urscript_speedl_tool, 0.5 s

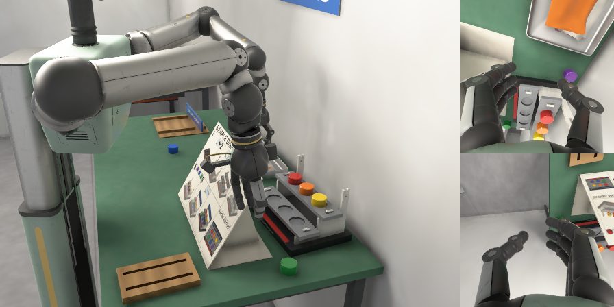R 54 486 772, 13 99 4, -28 0 96, 29, tips 0 -24 145, 23 23 147, 0 22 147, -23 22 147. L 94 626 1382, 1 100 0, 88 -1 48, 70, tips 0 45 145, 23 -42 147, 0 -43 147, -23 -43 146. Base. Camera 1617, 0 43 90, 100 -1 0

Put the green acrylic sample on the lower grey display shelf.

speedl(in_tool([0.000, 0.000, 0.000, 0.00, 0.00, 0.00]), a=5) # right
rq_move(197) # right
set_thumb([0.000, 0.000, 0.000]) # right
set_index([0.000, 0.000, 0.000]) # right
set_middle([0.000, 0.000, 0.000]) # right
set_ring([0.000, 0.000, 0.000]) # right
speedl(in_tool([0.206, -0.024, 0.063, 0.00, 0.00, -0.48]), a=5) # left
rq_move(113) # left
set_thumb([0.000, 0.000, 0.000]) # left
set_index([0.000, 0.000, 0.000]) # left
set_middle([0.000, 0.000, 0.000]) # left
set_ring([0.000, 0.000, 0.000]) # left
set_base([0.000, 0.000, 0.000])
